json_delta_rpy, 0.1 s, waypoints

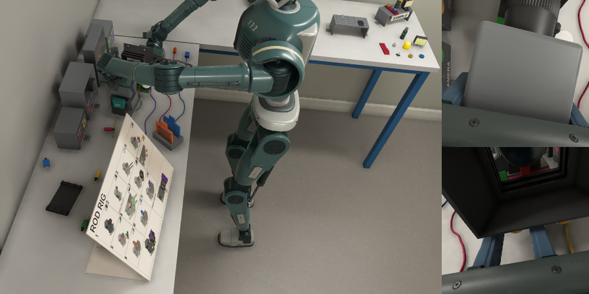R 507 -126 44, 16 94 -30, 99 -17 0, 32. L 562 25 102, -8 -45 -89, -99 17 0, 82. Base. Camera 244 1196 1226, -5 -63 -77, -99 -5 10

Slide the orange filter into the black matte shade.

{"right": {"position": {"x": -3.5, "y": -25.3, "z": 2.6}, "rotation": {"roll": -0.1, "pitch": -0.3, "yaw": -0.5}}, "left": {"position": {"x": -0.8, "y": -3.6, "z": -8.5}, "rotation": {"roll": 0.1, "pitch": 0.2, "yaw": -0.2}, "grip": 0.63}, "base": {"forward": 0.1, "left": 0.1, "turn_left": 0.0}}
